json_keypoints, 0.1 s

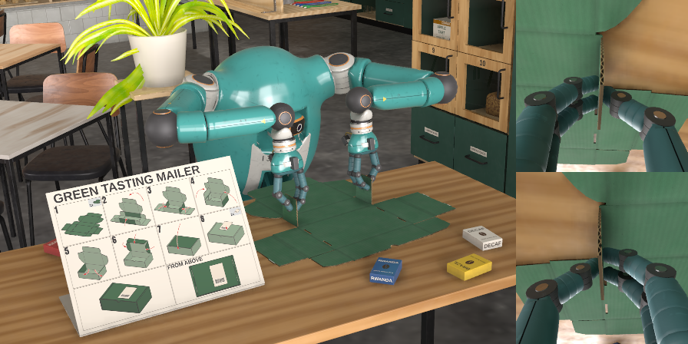R 450 -130 838, 14 2 -99, -11 99 0, 0, tips 0 -8 145, 12 7 146, -12 6 147. L 423 117 837, 13 2 -99, -11 99 1, 0, tips 0 5 145, 12 -9 146, -12 -9 146. Base. Camera 2121 -964 1608, -86 38 -34, 42 90 -5
{"right": {"points": [433.1, -132.4, 956.5, 450.9, -139.9, 837.7, 448.7, -120.1, 837.8], "thumb": [0.0, -7.5, 145.0], "index": [11.5, 6.6, 146.1], "middle": [-11.5, 6.3, 146.8]}, "left": {"points": [408.1, 114.2, 956.2, 422.2, 126.5, 837.2, 424.4, 106.6, 837.1], "thumb": [0.0, 5.2, 144.6], "index": [11.5, -8.8, 145.9], "middle": [-11.5, -8.8, 145.9]}, "base": [0.0, 0.0, 0.000]}

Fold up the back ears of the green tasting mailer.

{"right": {"points": [430.5, -124.5, 956.5, 448.2, -132.3, 837.7, 446.3, -112.4, 837.8], "thumb": [0.0, 17.3, 129.8], "index": [11.5, -10.9, 137.2], "middle": [-11.5, -14.0, 136.1]}, "left": {"points": [409.8, 122.3, 956.2, 424.1, 134.3, 837.2, 425.9, 114.4, 837.1], "thumb": [0.0, -18.4, 129.6], "index": [11.5, 9.8, 136.6], "middle": [-11.5, 9.8, 136.6]}, "base": [-0.1, -0.2, 0.000]}
